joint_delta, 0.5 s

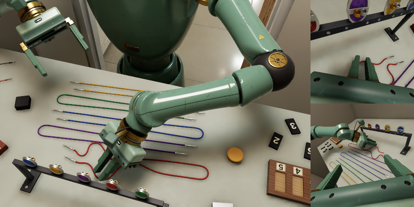R joints 69 43 -46 139 -137 71 10, 463 -26 190, 41 80 -45, 85 -51 -13, 110. L joints 94 49 -92 106 -142 51 29, 642 155 37, 62 -36 -70, -50 -86 0, 15. Torso joints 194. Camera 843 385 699, -54 -23 -81, -39 92 0

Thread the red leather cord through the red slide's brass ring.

L483500500487495482500500
